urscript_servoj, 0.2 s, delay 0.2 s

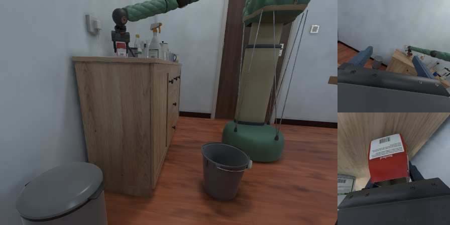R joints 25 65 -34 36 52 -81 -60, 442 -1100 858, -47 -25 -85, 47 -88 0, 65. L joints 47 47 -42 110 -61 38 -38, 777 92 1356, 23 -97 -7, -95 -24 18, 110. Torso joints 904. Camera 1500 -587 767, -94 -15 -29, -17 99 3
servoj([0.4332, 1.1266, -0.5994, 0.6215, 0.9069, -1.4171, -1.0424]) # right
rq_move(104) # right
servoj([0.8154, 0.8140, -0.7246, 1.9273, -1.0636, 0.6698, -0.6583]) # left
rq_move(0) # left
set_torso([0.904])

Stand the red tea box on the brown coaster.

servoj([0.4502, 1.1084, -0.6045, 0.5870, 0.8940, -1.4039, -1.0547]) # right
rq_move(109) # right
